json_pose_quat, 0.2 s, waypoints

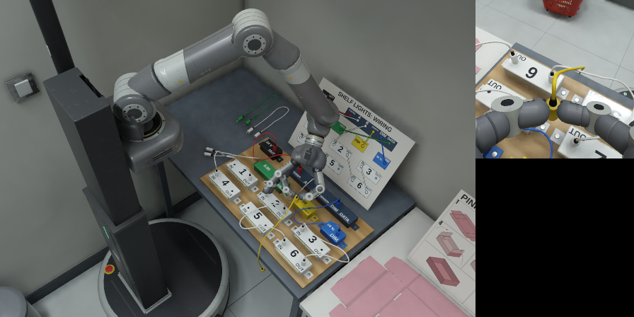R 350 -412 995, -69 -37 -62, -47 88 0, 6, tips 0 -17 158, 30 94 177, 0 12 161, -30 94 176. Base. Camera -321 -952 2187, 40 50 -76, 78 -63 0
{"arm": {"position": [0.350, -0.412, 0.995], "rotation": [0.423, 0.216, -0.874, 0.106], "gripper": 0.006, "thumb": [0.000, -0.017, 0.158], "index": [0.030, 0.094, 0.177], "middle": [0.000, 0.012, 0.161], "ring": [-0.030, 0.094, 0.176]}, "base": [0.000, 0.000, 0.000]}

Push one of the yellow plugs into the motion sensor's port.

{"arm": {"position": [0.406, -0.413, 0.962], "rotation": [0.425, 0.218, -0.871, 0.109], "gripper": 0.000, "thumb": [0.000, -0.009, 0.153], "middle": [0.000, -0.001, 0.154], "ring": [-0.030, 0.093, 0.177]}}
